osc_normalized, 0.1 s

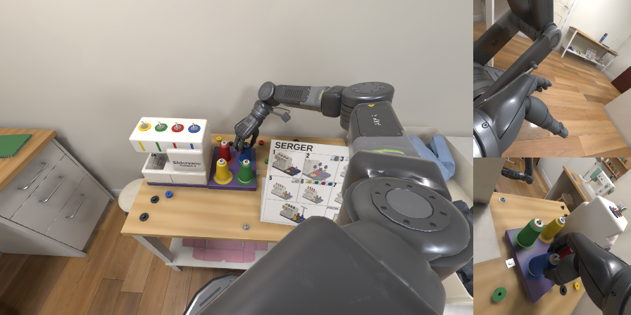R 448 -401 870, 1 1 -100, 4 100 1, 33, tips 15 24 124, 24 71 125, 6 71 125, -10 42 56, -22 42 51. L -82 334 539, -77 44 -47, 51 86 -3, 96, tips 15 12 123, 21 -106 124, 4 -106 125, -13 -107 122, -28 -104 102. Base. Head -37 49. Camera 60 -49 1419, 51 -40 -76, -61 -80 1

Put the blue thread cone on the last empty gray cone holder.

[0.000, 0.000, 0.000, 0.000, 0.000, -0.014, 0.61, -0.006, -0.094, 0.025, 0.006, 0.056, 0.013, 0.000, 0.044, 0.019, 0.000, 0.000, 0.000, 0.000, 0.000, 0.000, 0.000, 0.000, 0.000, 0.000, 0.000, 0.000, -1.00, 0.000, 0.000, 0.000, 0.000, 0.000, 0.000, 0.000, 0.000, 0.000, 0.000, 0.000, 0.000, 0.000, 0.000, 0.000, 0.000, 0.000, 0.000, 0.000, 0.000]
